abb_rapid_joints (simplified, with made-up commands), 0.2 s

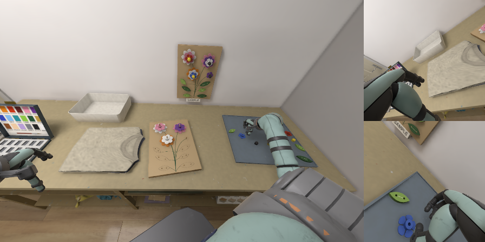R joints -6 39 40 93 61 -83 27, 330 -646 59, 0 0 -100, 84 -55 0, 16, tips 14 19 90, 14 60 91, 5 36 62. L joints 42 47 -16 136 105 -149 115, 419 205 253, 0 0 -100, -100 0 0, 81, tips 13 10 103, 18 -89 104, 3 -90 105. Torso joints 276. Base. Head -30 40. Camera 112 -44 607, 60 -38 -70, -50 -87 4
T_ROB_R: MoveAbsJ [-6.3,39.4,39.8,93.4,61.4,-83.1,27.1], v10, fine, tool0;
T_ROB_R: g_MoveTo 16.3;
T_ROB_R: Set_thumb [14.3,19.2,90.4];
T_ROB_R: Set_index [14.1,59.8,91.3];
T_ROB_R: Set_middle [5.3,36.3,61.9];
T_ROB_L: MoveAbsJ [42.3,47.0,-15.9,136.2,105.2,-148.7,115.3], v10, fine, tool0;
T_ROB_L: g_MoveTo 80.6;
T_ROB_L: Set_thumb [12.8,10.3,103.3];
T_ROB_L: Set_index [17.8,-89.1,104.3];
T_ROB_L: Set_middle [3.4,-89.5,105.2];
Set_torso [276.0];
Set_base [0.0,0.0,0.0];
Set_head [-29.9,40.1];

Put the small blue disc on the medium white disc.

T_ROB_R: MoveAbsJ [-6.2,38.7,39.4,92.3,60.1,-81.1,25.7], v60, fine, tool0;
T_ROB_R: g_MoveTo 16.2;
T_ROB_R: Set_thumb [14.7,19.1,90.5];
T_ROB_R: Set_index [14.1,59.9,91.3];
T_ROB_R: Set_middle [5.4,36.3,61.5];
Set_base [0.1,0.1,0.0];
